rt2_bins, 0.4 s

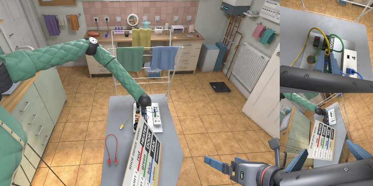R 889 -225 1359, -18 75 -64, 95 -4 -31, 110. L 797 502 943, 11 63 -77, 99 -17 0, 12. Base. Camera 582 -429 1837, 15 76 -63, 98 -19 1

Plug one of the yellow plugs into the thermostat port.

0 128 128 128 128 128 128 0 128 128 125 129 128 128 255 128 128 128
